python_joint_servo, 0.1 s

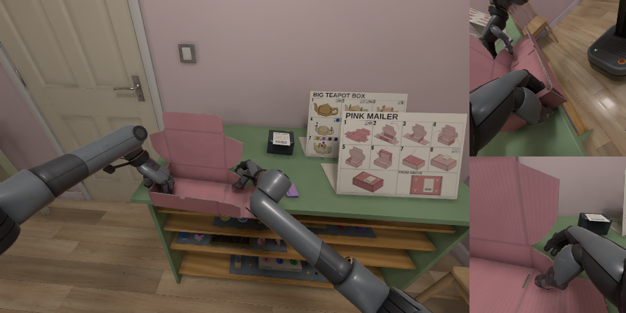R joints 30 25 -37 98 7 -51 82, 681 -29 850, 33 56 -76, 94 -28 20, 54, tips 17 11 124, 27 82 125, 6 82 124, -16 83 121. L joints 66 54 -60 68 109 -81 -75, 636 254 819, 2 15 -99, 13 98 16, 4, tips 13 -36 122, 24 -56 123, 6 -58 123, -14 -59 120. Torso joints 549. Base. Camera 136 -3 1322, 82 -2 -57, -3 -100 0
right.servo_j([0.521, 0.439, -0.646, 1.711, 0.114, -0.897, 1.431])
right.gripper.move(0.054)
right.move_thumb(0.017, 0.011, 0.124)
right.move_index(0.027, 0.082, 0.125)
right.move_middle(0.006, 0.082, 0.124)
right.move_ring(-0.016, 0.083, 0.121)
left.servo_j([1.148, 0.948, -1.044, 1.184, 1.907, -1.407, -1.310])
left.gripper.move(0.004)
left.move_thumb(0.013, -0.036, 0.122)
left.move_index(0.024, -0.056, 0.123)
left.move_middle(0.006, -0.058, 0.123)
left.move_ring(-0.014, -0.059, 0.120)
torso.move(0.549)
base.move(0.000, 0.000, 0.000)

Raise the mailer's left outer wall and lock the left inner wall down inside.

right.servo_j([0.587, 0.492, -0.651, 1.740, 0.253, -1.068, 1.353])
right.move_ring(-0.015, 0.082, 0.121)
left.servo_j([1.138, 0.944, -1.048, 1.182, 1.903, -1.397, -1.316])
left.gripper.move(0.000)
left.move_thumb(0.021, -0.064, 0.110)
left.move_index(0.023, -0.042, 0.118)
left.move_middle(0.006, -0.054, 0.121)
left.move_ring(-0.014, -0.056, 0.119)
